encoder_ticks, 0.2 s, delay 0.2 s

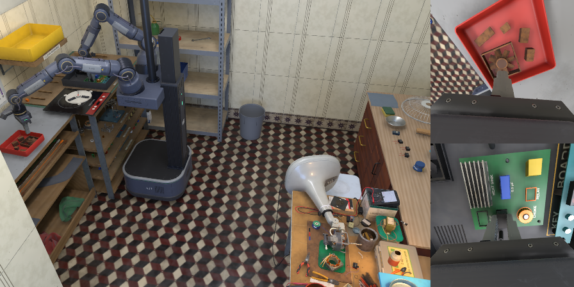R joints -36 60 -32 97 6 35 101, 472 -102 46, 0 -9 -100, -100 -1 0, 17. L joints 34 58 -21 41 4 69 12, 505 618 87, 0 0 -100, 83 -55 0, 0. Torso joints 558. Base. Camera -838 2051 1316, 14 -77 -62, -98 -19 1
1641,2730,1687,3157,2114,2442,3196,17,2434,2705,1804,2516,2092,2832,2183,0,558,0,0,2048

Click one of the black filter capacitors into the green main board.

1648,2742,1692,3155,2117,2429,3195,0,2433,2706,1804,2511,2092,2837,2185,0,556,0,0,2048
